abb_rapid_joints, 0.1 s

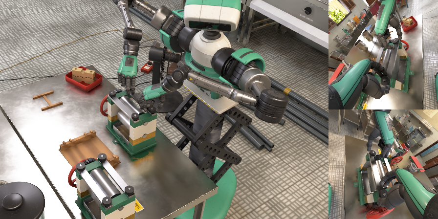R joints 138 57 -115 131 96 -49 26, 401 -69 192, 0 0 -100, 66 75 0, 36, tips 10 17 125, 24 68 125, 6 68 125, -10 41 66, -22 39 60. L joints 124 62 -102 131 94 -56 23, 406 84 192, 0 0 -100, -66 75 0, 30, tips 15 -24 124, 24 -69 125, 6 -69 126, -10 -40 66, -22 -39 59. Torso joints 239. Base. Camera 1173 1074 1183, -50 -60 -62, -80 60 7
T_ROB_R: MoveAbsJ [137.7,56.6,-115.5,131.1,96.5,-49.4,26.3], vmax, fine, tool0;
T_ROB_R: g_MoveTo 35.7;
T_ROB_R: Set_thumb [9.6,17.5,124.8];
T_ROB_R: Set_index [23.7,68.3,125.4];
T_ROB_R: Set_middle [6.3,68.1,125.1];
T_ROB_R: Set_ring [-9.8,40.6,65.8];
T_ROB_R: Set_little [-21.7,39.4,59.7];
T_ROB_L: MoveAbsJ [124.3,62.0,-102.1,130.6,93.7,-56.2,22.6], vmax, fine, tool0;
T_ROB_L: g_MoveTo 30.0;
T_ROB_L: Set_thumb [15.3,-24.1,124.0];
T_ROB_L: Set_index [23.9,-68.8,125.2];
T_ROB_L: Set_middle [6.3,-69.5,125.6];
T_ROB_L: Set_ring [-10.0,-40.3,65.6];
T_ROB_L: Set_little [-21.6,-39.3,59.2];
Set_torso [238.7];
Set_base [0.0,0.0,0.0];

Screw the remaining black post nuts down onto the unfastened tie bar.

T_ROB_R: MoveAbsJ [138.6,63.8,-116.1,134.6,97.0,-51.5,22.8], vmax, fine, tool0;
T_ROB_R: g_MoveTo 28.1;
T_ROB_R: Set_thumb [17.6,26.5,123.8];
T_ROB_R: Set_index [23.6,68.0,125.3];
T_ROB_R: Set_middle [6.3,68.3,125.3];
T_ROB_R: Set_little [-21.4,39.2,59.0];
T_ROB_L: MoveAbsJ [124.2,61.5,-102.1,130.3,93.6,-56.1,22.8], vmax, fine, tool0;
T_ROB_L: g_MoveTo 29.3;
T_ROB_L: Set_thumb [15.4,-24.6,123.9];
T_ROB_L: Set_index [23.7,-68.4,124.8];
T_ROB_L: Set_middle [6.2,-69.3,125.5];
T_ROB_L: Set_ring [-10.0,-40.4,65.7];
T_ROB_L: Set_little [-21.4,-39.3,59.3];
Set_base [-0.3,0.5,0.1];
